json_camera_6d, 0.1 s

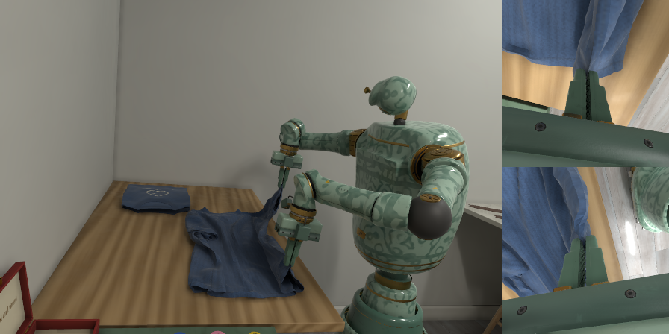R 116 66 1460, -19 96 19, 98 17 12, 4. L 102 249 1023, -23 96 17, 96 19 22, 2. Base. Camera 1319, 11 -98 -19
{"right": {"position": [0.116, 0.066, 1.460], "rotation": [-0.083, -0.204, 0.975, 0.979, 0.167, 0.118], "gripper": 0.004}, "left": {"position": [0.102, 0.249, 1.023], "rotation": [-0.177, -0.208, 0.962, 0.957, 0.192, 0.218], "gripper": 0.002}, "base": [0.000, 0.000, 0.000]}

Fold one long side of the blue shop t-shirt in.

{"right": {"position": [0.116, 0.048, 1.470], "rotation": [-0.151, -0.216, 0.965, 0.969, 0.159, 0.187], "gripper": 0.007}, "left": {"position": [0.108, 0.246, 1.022], "rotation": [-0.177, -0.213, 0.961, 0.952, 0.210, 0.221], "gripper": 0.001}, "base": [0.000, 0.000, 0.000]}
